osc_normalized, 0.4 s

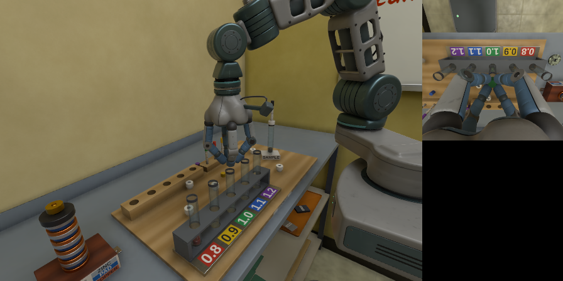R 404 176 188, 0 0 -100, 73 68 0, 14, tips 0 -17 156, 17 0 156, 0 16 156, -16 0 156. Base. Camera 131 575 424, 59 -72 -36, -78 -62 -6

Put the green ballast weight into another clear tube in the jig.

[0.003, 0.002, -0.114, 0.000, 0.000, 0.000, 1.00, 0.000, 0.000, 0.000, 0.000, 0.000, 0.000, 0.000, 0.000, 0.000, 0.000, 0.000, 0.000, 0.000, 0.000, 0.000]
